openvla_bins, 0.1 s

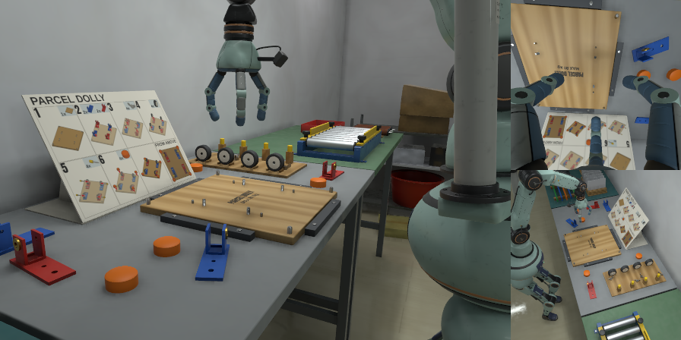R -36 -113 794, -2 97 24, -79 13 -60, 94, tips 0 -60 146, 45 26 147, -45 26 147. Base. Camera 1114, 2 -97 -24

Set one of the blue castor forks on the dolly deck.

128 131 126 128 130 128 136 128 130 128 125 127 128 131 127 128 128 128 128
